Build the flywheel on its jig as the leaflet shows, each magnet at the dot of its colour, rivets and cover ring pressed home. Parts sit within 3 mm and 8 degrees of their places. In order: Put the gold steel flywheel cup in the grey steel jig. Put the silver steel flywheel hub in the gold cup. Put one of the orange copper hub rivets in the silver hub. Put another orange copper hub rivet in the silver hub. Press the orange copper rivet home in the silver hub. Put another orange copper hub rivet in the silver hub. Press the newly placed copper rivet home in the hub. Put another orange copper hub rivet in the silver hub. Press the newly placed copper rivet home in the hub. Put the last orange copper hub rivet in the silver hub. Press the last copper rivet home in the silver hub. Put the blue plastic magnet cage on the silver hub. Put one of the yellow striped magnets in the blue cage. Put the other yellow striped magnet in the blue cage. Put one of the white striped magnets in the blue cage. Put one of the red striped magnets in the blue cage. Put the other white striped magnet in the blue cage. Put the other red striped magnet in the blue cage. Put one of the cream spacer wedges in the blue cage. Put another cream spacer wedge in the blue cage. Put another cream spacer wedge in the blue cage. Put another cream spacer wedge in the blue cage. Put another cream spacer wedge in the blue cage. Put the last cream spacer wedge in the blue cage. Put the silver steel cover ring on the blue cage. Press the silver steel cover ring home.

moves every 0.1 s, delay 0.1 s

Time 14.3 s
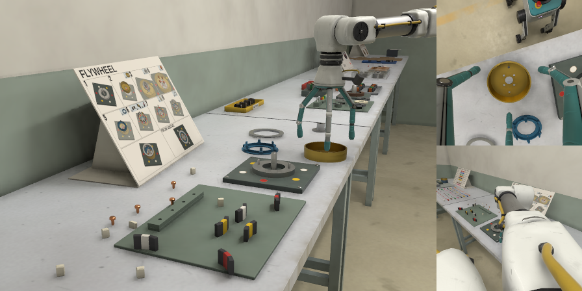C515 R574574556500600500405500467150t500418699i570541699m430540699e664494574

R500514499
R500513499
R501512498
R501509499
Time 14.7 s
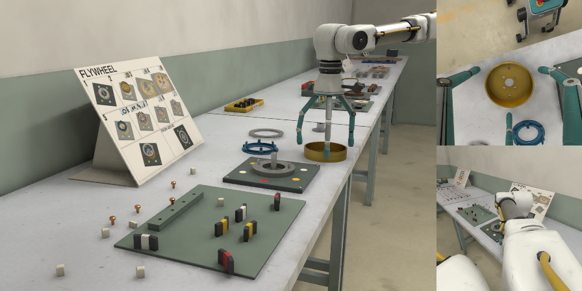C515 R574580556500600500405500467150t500418699i570541699m430540699e664496574

hold
hold
hold
Rt500504500i497499500m503498500
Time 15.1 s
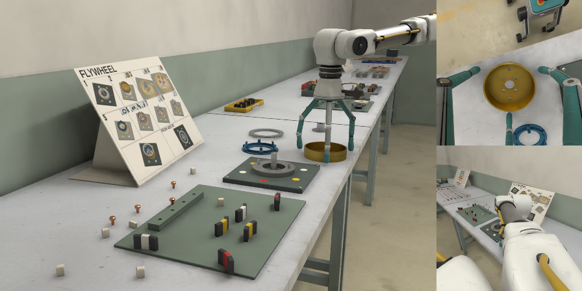C515 R575582556500600500405500467150t500418699i570541699m430540699e664497574

Rt500506500i495497500m505497500
Rt500506500
Rt500507500i495497500m505497500
Rt500507500i495497500m505497500
Rt500507500i495497500m505497500
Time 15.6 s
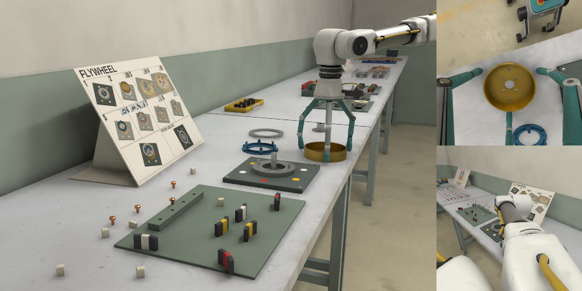C515 R575582556500600500405500467137t500426699i565538699m435537699e664497574

Rt500507500i495497500m505497500
Rt500507500i495497500m505497500
Rt500507500i495497500m505497500
Rt500506500i495497500m505497500
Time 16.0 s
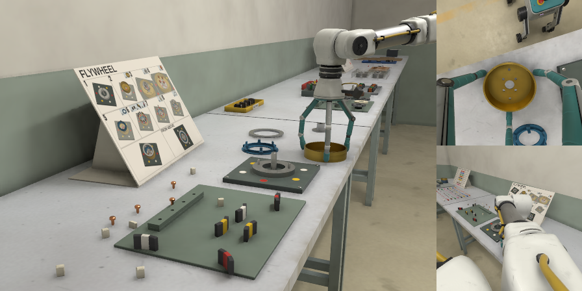C515 R575582556500600500405500467122t500434699i559534699m441534699e664497574

Rt500502500i495497500m505497500
Ri495497500m505497500
Rt500513500i486492500m514492500
Rt500525499i471484498m529484498
Rt500535497i459477495m541477495
Rm540476494
Ri460476494
hold
Rm540476494
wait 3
R500491498e502493499
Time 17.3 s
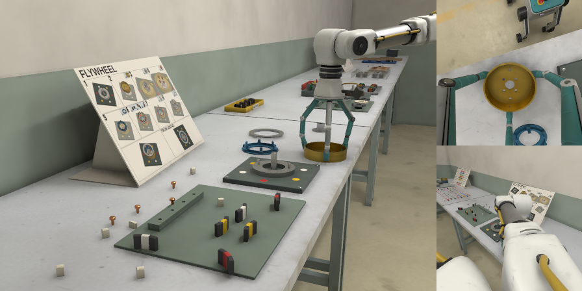C515 R575582556500600500405500467109t500441699i553531699m447531699e664497574

R500484498
R500477499
R500474498e503502499
R494470494500499500500
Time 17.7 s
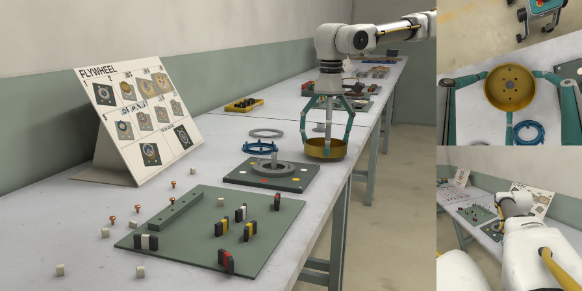C515 R575579556500600500405500467109t500441699i553531699m447531699e664494574

R489467487499497500500
R485465482500496500500
R482467479500495500500
R476476475500495500500e470480503
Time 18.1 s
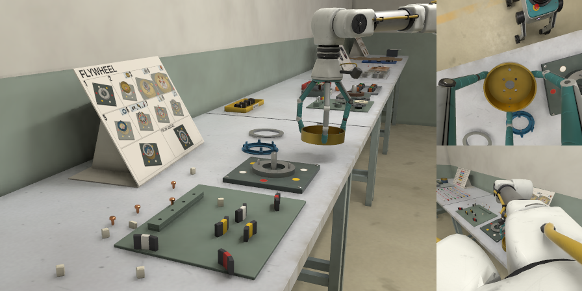C515 R571568553500600500406500465109t500441699i553531699m447531699e661492574

R469486471500494500500
R464494466500493500500
R462497464500493500500e451478498
R461497465500493500500
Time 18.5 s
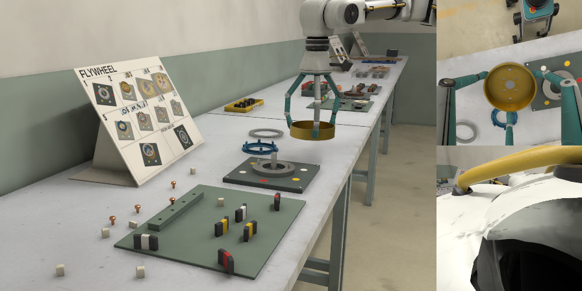C515 R561564543501600500409501458109t500441699i553531699m447531699e648484575

R462496466500493501500
R463495466499493501500
R464496465499493501500e454485490
R463497465500493501500
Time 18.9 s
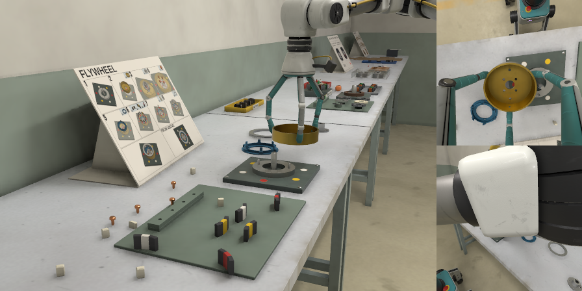C515 R548563532500600500413500451109t500441699i553531699m447531699e630477573

R464497466500493500500
R472498469500495501500
R481499474500496500500e474495490
R489499477
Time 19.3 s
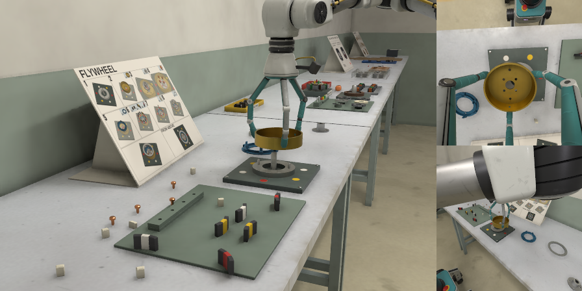C515 R536564521501600500417501444109t500441699i553531699m447531699e614472568

R493499479
R495498485
R498498492499500501500
R500497497i460475494m540474494
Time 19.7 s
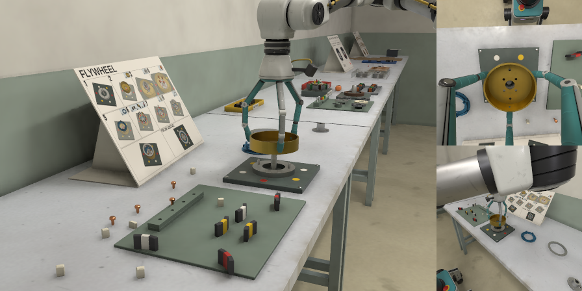C515 R534564515501600500418501443109t500441699i553531699m447531699e608471565

hold
hold
R501500499
R502504501
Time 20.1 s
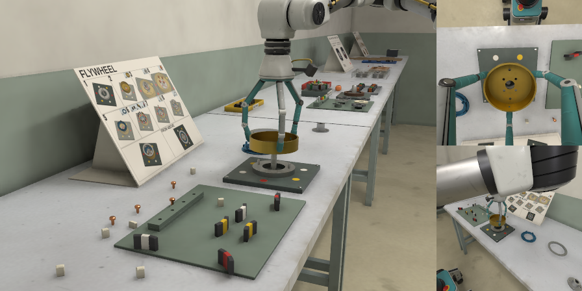C515 R533564515500600499418500443109t500441699i553531699m447531699e608471565

R502507501
R502509500
R501510499501499500500
R501510499
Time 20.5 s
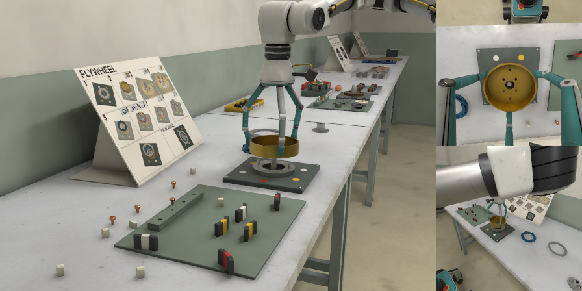C515 R534567515500600499418500443109t500441699i553531699m447531699e608473566

R501511499e498504500
R501510499500500500500
R500506499
hold
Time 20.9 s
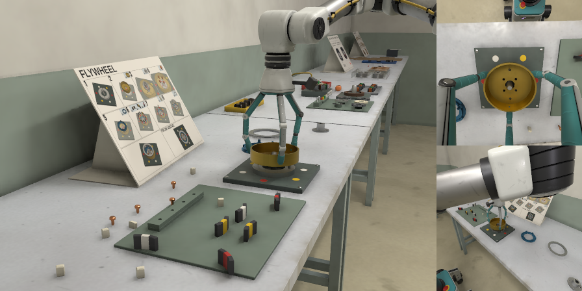C515 R534572516500600500418500443109t500441699i553531699m447531699e607474566

R501498498
hold
hold
hold
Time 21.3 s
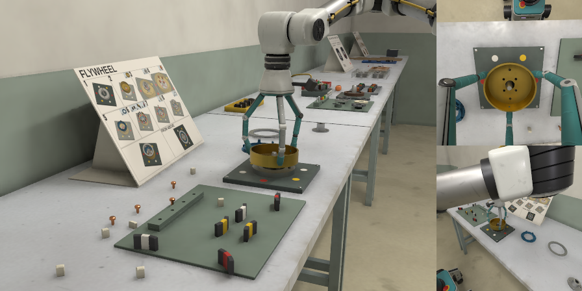C515 R534572515500600500418500443109t500441699i553531699m447531699e607474566

R501497499
R502498499
R502499499
R502500499
R501501499
R501502499
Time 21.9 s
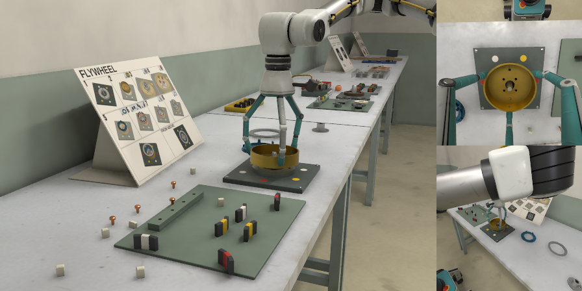C515 R534573516500600500418500443109t500441699i553531699m447531699e607475566

R501503499
R501504498
R501504498
R501503498i461474494m540475494
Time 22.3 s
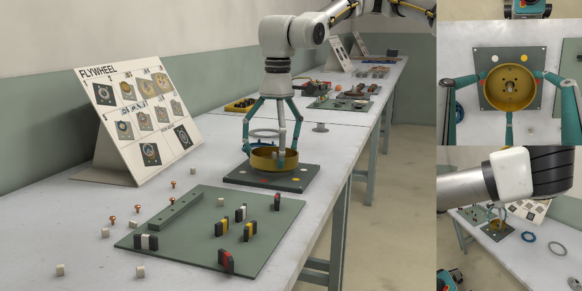C515 R534574516500600500418500443109t500441699i553532699m447531699e606476566

hold
hold
R501498498
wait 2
R501498498
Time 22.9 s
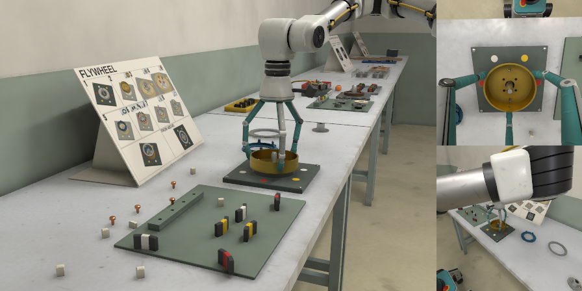C515 R534576516500600500418500443109t500441699i553531699m447531699e606476566

R501499498
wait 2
R501500499t500524498i471480497m531481497
Rt500508500i490493500m510494500
Rt500499500i501500500m499500500
Rt500499500i501501500m499501500
Rt500498500i501501500m499501500
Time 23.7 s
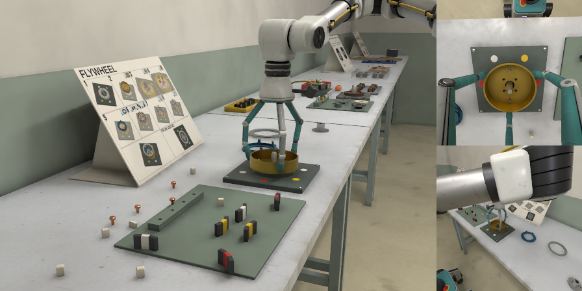C515 R534576516500600500418500443111t500440699i554532699m446531699e606476566

Rt500498500i502501500m499501500
Rt500493500i505502500m496502500
Rt500489500i509504500m491505500
Rt500487500i510505500m490506500
Ri506503500m494503500
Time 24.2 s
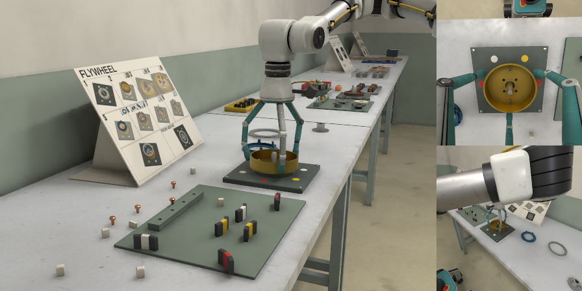C515 R534576516500600500418500443122t500434699i558534699m442534699e606477566

hold
hold
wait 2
R501491498e502493499
R501483498
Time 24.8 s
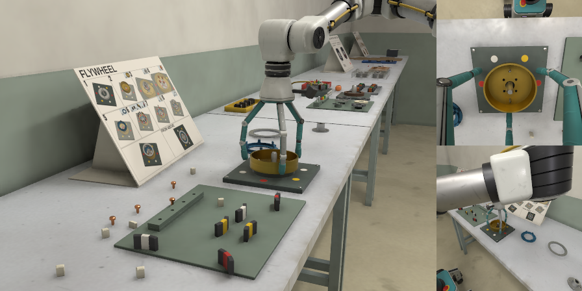C515 R534576516500600500418500443140t500423699i566538699m434538699e606477566

R501475498
R501474498
R500472499
R500471499
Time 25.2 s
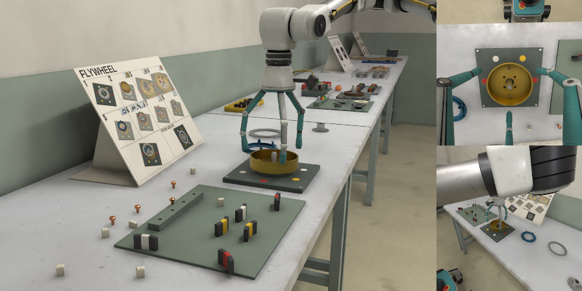C515 R534569516500600500418500443140t500423699i566538699m434538699e607473566

R501478498
hold
hold
R500498499
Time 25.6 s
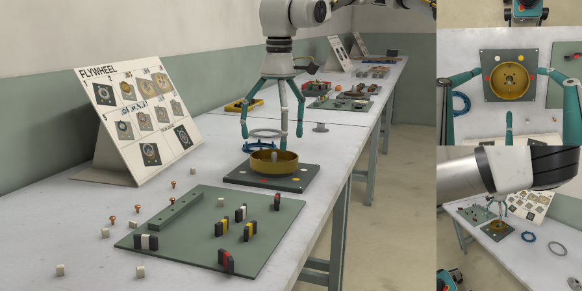C515 R534563515500600500418500443140t500423699i566538699m434538699e609470565

hold
hold
R509498517500494500500t500507500i495497500m506497500e518503507
R518498536500488500500t500513500i490494500m511494500
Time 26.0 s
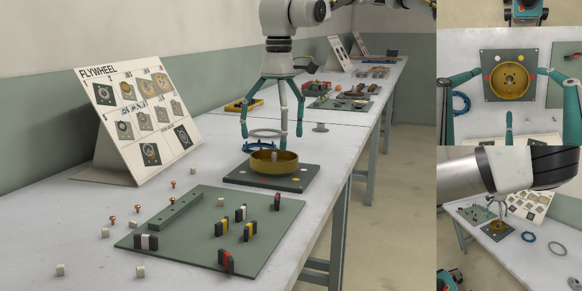C515 R534563516500600500418500442140t500424699i566538699m434538699e609470565

R525499551500484500500t500514500i489494500m511493500
R527499555500482500500t500514500i489494500m511493500e550518518
R526499555501482500500t500514500i489494500m511493500
R526499555501482500500t500513500i489494500m511494500
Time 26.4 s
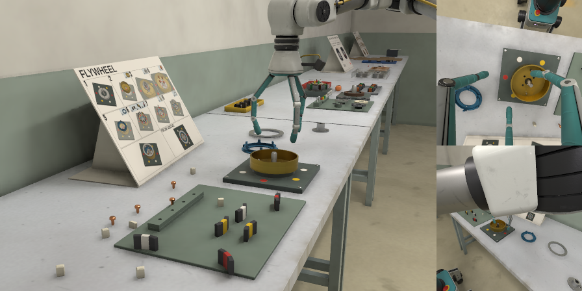C515 R541563530500600499428499431110t500440699i554531699m446531699e622474571

R526499554501482500500t500513500i489494500m511494500e544518510
R526499554501482500500t500505500i489494500m510494500
R526499554501482500500t500505500i496497500m505498500
R526501554501482499500i496497500m504498500
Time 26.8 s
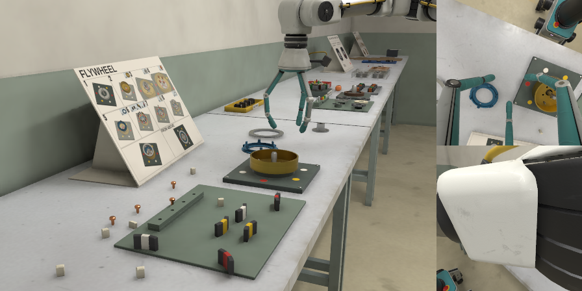C515 R550562551499600499447499415076t500456699i538523699m462522699e638480574

R525500555501482499500t500507500i494496500m506497500
R526499555501482500500t500501500i498499500m501499500
R527498555501482500500
R527499554501482500500
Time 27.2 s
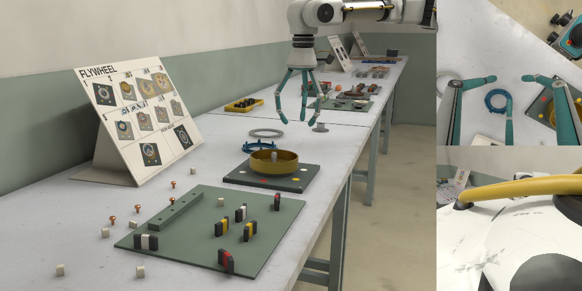C515 R558563568500600499463500407066t500461699i534520699m466520699e650486575

R526499554501482500500
R526499554501482500500
R527498554501482500500
R526499554501482500500
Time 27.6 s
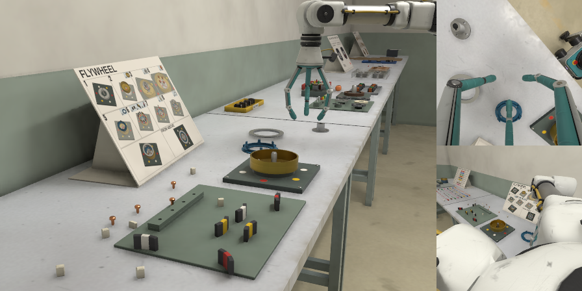C515 R566563587500600499484499401070t500459699i536521699m464521699e658491575

R527499554501482499500
R527500555501482499500
R527499555501482500500e503500499
R527500554501483500500
